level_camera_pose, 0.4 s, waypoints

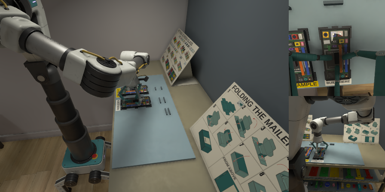R -82 632 735, 3 100 -3, -45 -1 -89, 31, tips 0 -22 164, 20 12 166, -18 11 165. Base. Camera 633, -2 61 79, 100 4 0
R480658434503600497455499411031t500500500i500500500m500500500 B500500500

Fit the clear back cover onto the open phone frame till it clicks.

R479654434503600497455499411046t500486506i504502502m491503503
